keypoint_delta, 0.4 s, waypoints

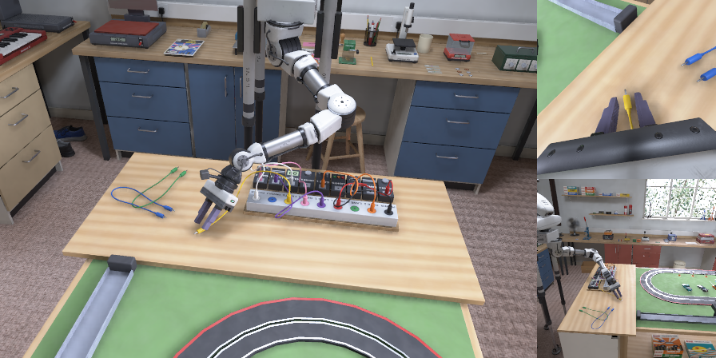R -179 860 961, -51 71 -48, -68 1 73, 28. Base. Camera 890, 1 58 81, 100 -2 0

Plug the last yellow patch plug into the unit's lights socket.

R499516498499499499499499499 B500500500
